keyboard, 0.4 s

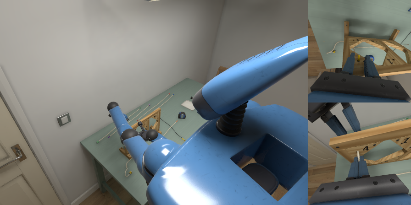R -110 996 903, -58 65 50, 67 4 74, 5. L -165 969 948, 34 94 1, 66 -25 71, 30. Base. Camera 1215, 2 60 80, 100 -4 0

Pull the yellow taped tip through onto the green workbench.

R> x4 L> d4 f12 x30
